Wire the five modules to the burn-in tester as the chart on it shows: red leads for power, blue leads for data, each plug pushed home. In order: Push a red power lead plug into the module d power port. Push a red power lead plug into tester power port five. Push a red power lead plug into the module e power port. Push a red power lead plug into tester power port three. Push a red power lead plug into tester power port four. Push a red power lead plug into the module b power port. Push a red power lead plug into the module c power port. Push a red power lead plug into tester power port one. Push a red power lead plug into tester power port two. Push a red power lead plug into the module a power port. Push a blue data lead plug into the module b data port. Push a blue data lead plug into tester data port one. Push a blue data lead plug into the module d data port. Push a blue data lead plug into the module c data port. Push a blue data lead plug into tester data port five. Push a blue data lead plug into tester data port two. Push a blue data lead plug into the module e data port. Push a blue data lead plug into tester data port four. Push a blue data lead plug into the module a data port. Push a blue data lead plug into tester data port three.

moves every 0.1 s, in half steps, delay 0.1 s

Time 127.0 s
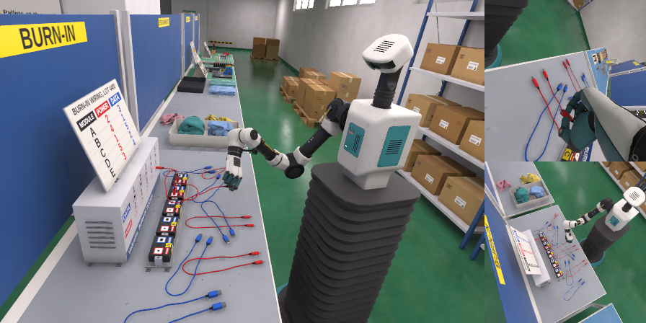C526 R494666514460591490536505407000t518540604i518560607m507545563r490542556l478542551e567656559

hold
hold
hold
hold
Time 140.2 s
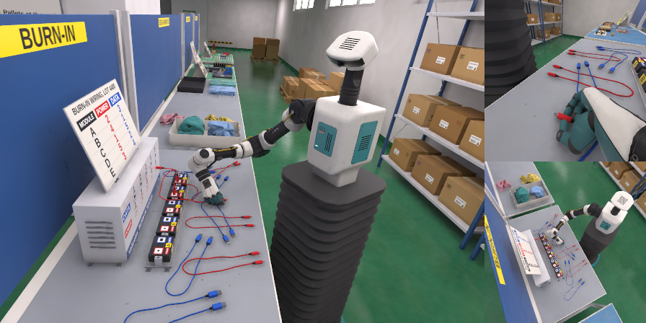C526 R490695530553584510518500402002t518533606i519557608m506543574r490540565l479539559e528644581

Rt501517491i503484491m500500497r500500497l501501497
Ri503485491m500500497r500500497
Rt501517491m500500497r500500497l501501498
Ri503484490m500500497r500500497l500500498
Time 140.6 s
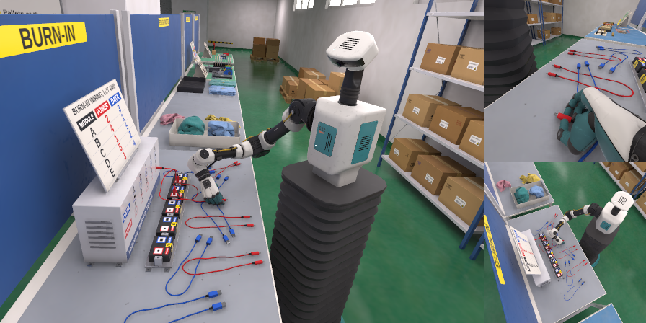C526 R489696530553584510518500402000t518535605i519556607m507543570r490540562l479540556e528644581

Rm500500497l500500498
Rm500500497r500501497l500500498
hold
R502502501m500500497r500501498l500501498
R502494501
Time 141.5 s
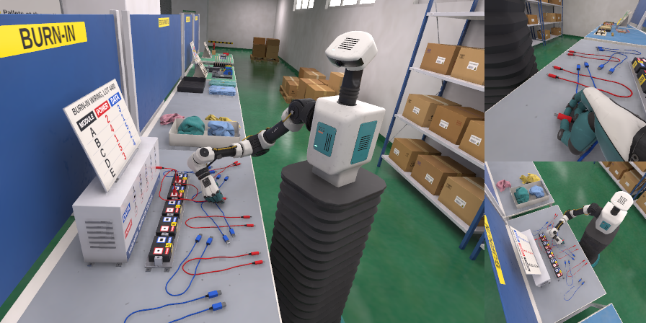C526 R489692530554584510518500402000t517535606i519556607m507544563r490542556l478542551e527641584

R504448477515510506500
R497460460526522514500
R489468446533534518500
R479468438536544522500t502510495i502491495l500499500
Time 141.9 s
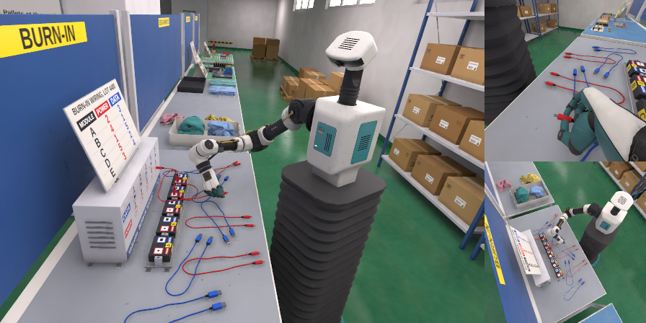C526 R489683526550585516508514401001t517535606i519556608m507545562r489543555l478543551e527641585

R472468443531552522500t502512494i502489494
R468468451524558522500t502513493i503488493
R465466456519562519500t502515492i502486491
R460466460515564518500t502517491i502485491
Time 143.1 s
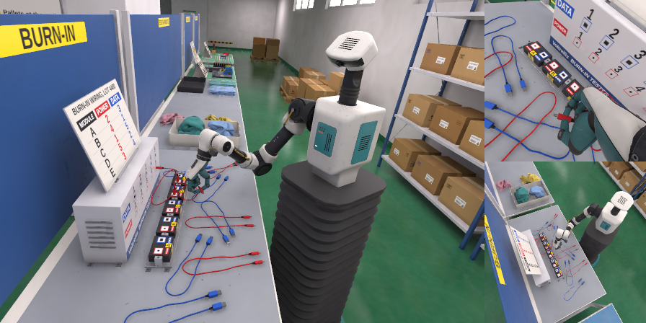C526 R466667505532594490409527468000t517535606i519555608m507545562r489543555l477542551e529656557

R451482498495570509500
R451484503495570509500
R452488504495570509500
R453492506495570509500
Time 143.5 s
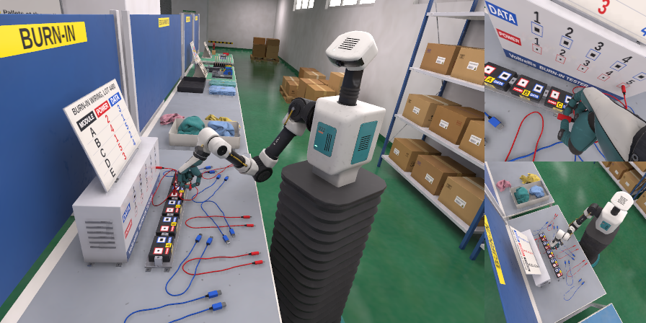C526 R454663505515595472404521518000t517535606i519555608m507545562r489543555l477542551e529658543

R452496508495570509500
R451498510495570509500
R453502511496570511500
R454506509498568512500
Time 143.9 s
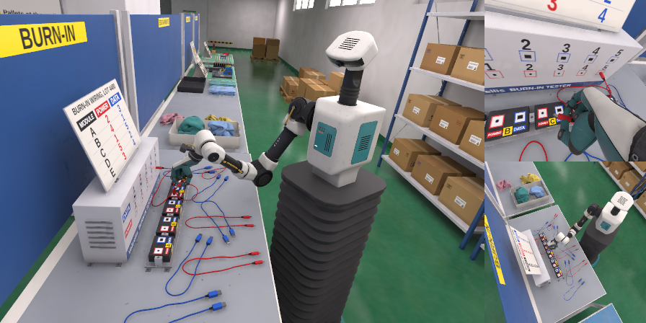C526 R443663506495594466422518560000t517535606i519555608m507545562r489543555l478542551e527657533

R454508509501568514500
R455512507503570515500
R456514506507568517500
R455516503510564519500t503517490i503485490
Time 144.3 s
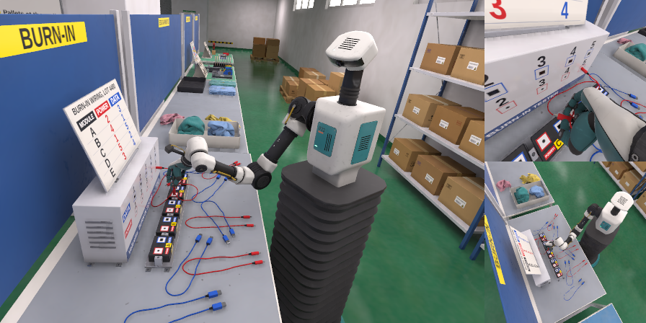C526 R433665509471592474456512589000t517535606i519555608m507545562r489543555l477542551e524653523

R457516499512556520500t502514492i502487492
R462514495510544519500t502510495i502490495r500501500
R469510494508532514500t502509496i502492496
R477508496505516507500
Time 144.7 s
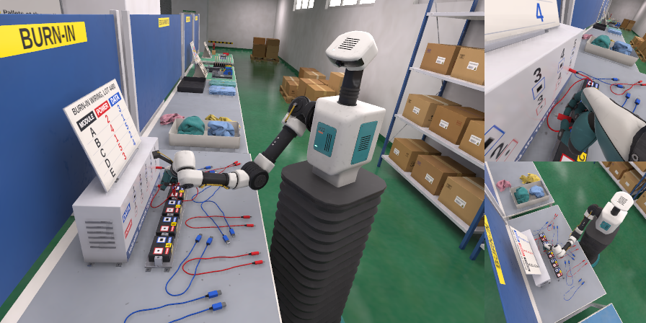C526 R423668509454589494489502599000t517535606i522555608m507545562r490543555l478542551e519647514

R485504499503506504500
hold
R500496500
hold
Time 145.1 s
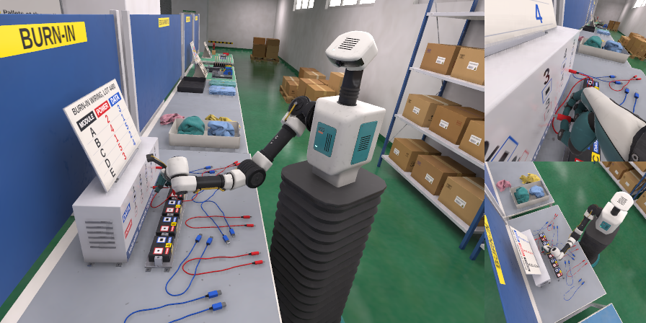C526 R420670509452588498494500600000t517535607i520555608m507545562r490543556l478542551e518645513

hold
hold
R500496500501508498500
R496496500500516496500
R494494499500520496500
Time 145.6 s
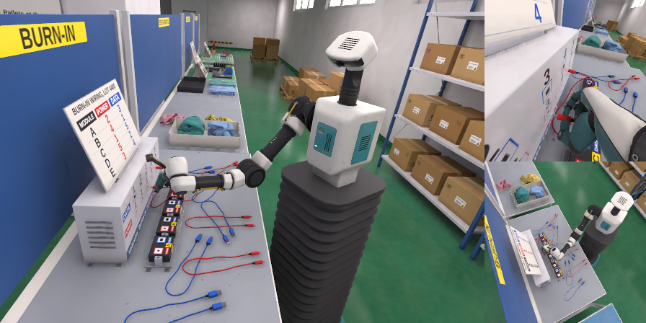C526 R420670509453588499497499600000t517535607i520555608m507545562r490543556l478542551e517645513

R496496498500518496500
R500496500499512497500
hold
R502494501500502500500
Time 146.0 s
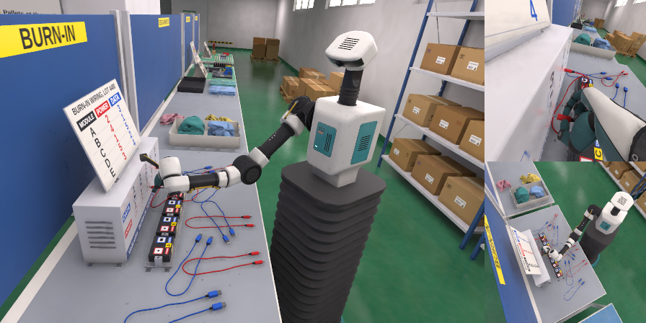C526 R419670509455589504508500600000t517535607i520555608m507545562r490543556l478542551e513639510

hold
R503496499
hold
hold
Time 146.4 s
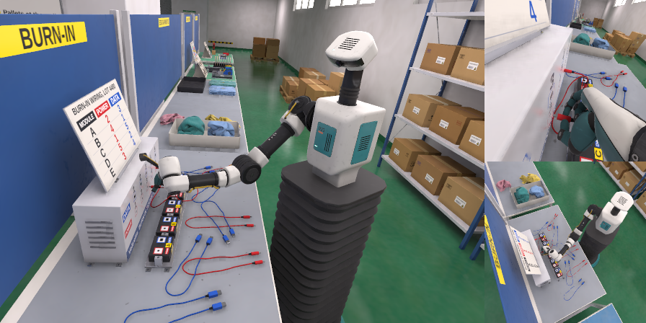C526 R419670509456589504508500600000t517535607i520555608m507545562r490543556l478542551e512639510

hold
hold
R504496500
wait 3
R498496499
R496496498
R494496499
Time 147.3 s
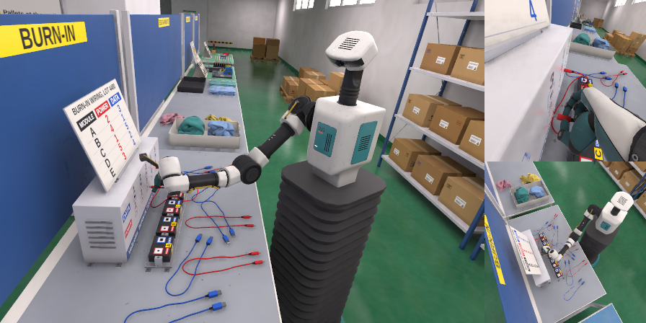C526 R418670509456590504508499600000t517535607i520555608m507545562r490543556l478542551e512639510

R494496499
R492494498500500500500
R494494499
Ri500491495
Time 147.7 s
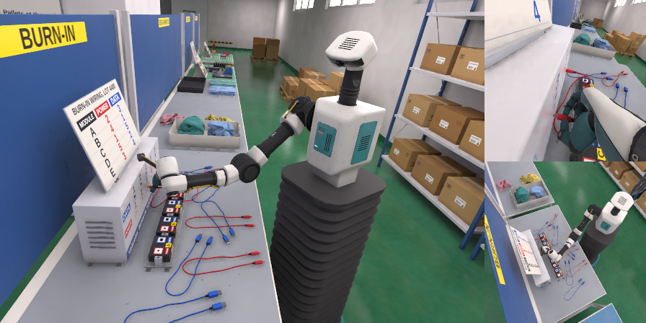C526 R417670509456590504509499600000t517535607i520555608m507545562r490543556l478542551e510637509

R498496499500500500500t502512494i501489494
Rt502514493i501487493
Rt503515491i503486491
Rt503517490i503485490
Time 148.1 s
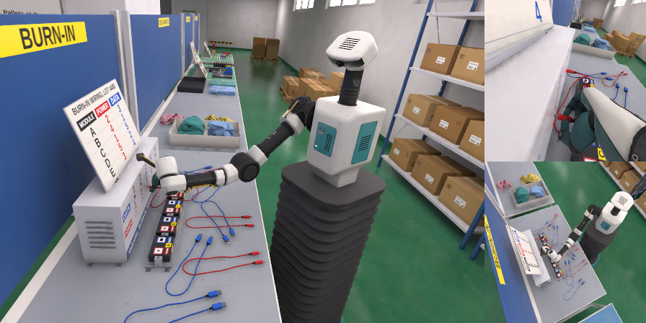C526 R417670509456590504509499600000t516535606i519555608m507545562r490543556l478542551e510636509

Rt504518489i503483489
hold
hold
hold
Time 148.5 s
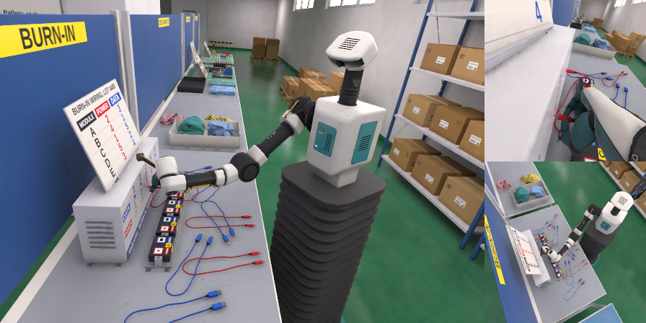C526 R416670509456590504509499600000t516535606i519555608m507545562r490543556l478542551e510636509

R498496499
R496496500
R494494499
R491494500
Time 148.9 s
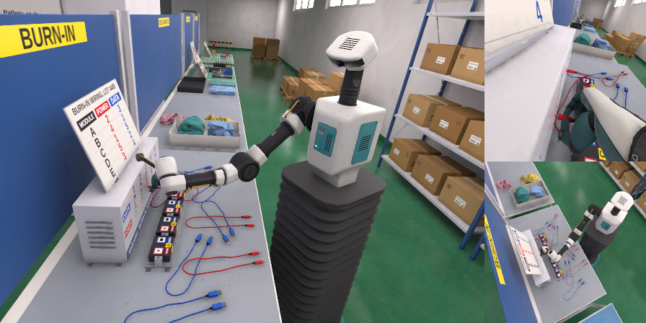C526 R416670509456590504509499600000t516535606i519555608m507545562r490543556l478542551e510636509

hold
hold
hold
R491494500
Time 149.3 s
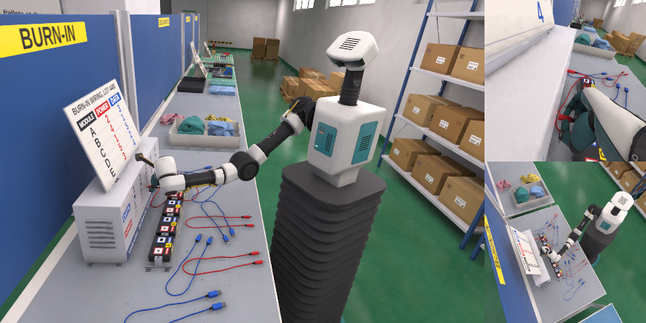C526 R416670509456590504509499600000t516535606i519555608m507545562r490543556l478542551e509635509

R488494500
hold
R489494499
hold
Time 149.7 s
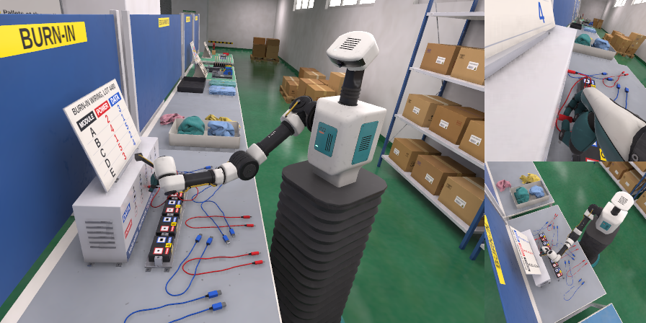C526 R415670509456590505509499600000t515535606i519555608m507545562r490543556l478542551e508634509

hold
hold
R488494498
R484492496
hold
